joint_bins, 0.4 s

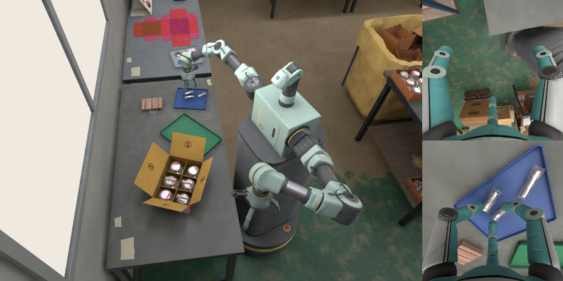R joints 67 95 -108 58 -82 68 31, 183 -774 886, 0 0 -100, 8 100 0, 41, tips 0 -28 146, 25 14 147, -25 15 146. L joints 137 62 -111 111 -108 128 -87, 383 342 1241, 0 0 -100, 0 -100 0, 142, tips 0 82 147, 71 -41 147, -71 -41 147. Torso joints 443. Base. Camera 773 745 2345, -28 -56 -78, -89 45 -1

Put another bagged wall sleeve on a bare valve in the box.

128 129 129 131 126 128 131 74 128 128 128 128 128 128 128 128 128 128 128 128 128 128 128 128 255 128 128 128 128 128 128 128 128 128 128 128 128 128
